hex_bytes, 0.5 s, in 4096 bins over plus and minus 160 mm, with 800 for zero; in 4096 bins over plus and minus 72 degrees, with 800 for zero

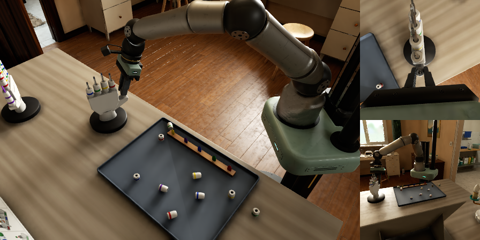R -204 618 767, -31 94 -16, -46 0 89, 19. Base. Camera 743, 0 71 70, 100 -1 0

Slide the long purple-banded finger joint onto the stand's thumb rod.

7FB8078068047F7804AC1800800800
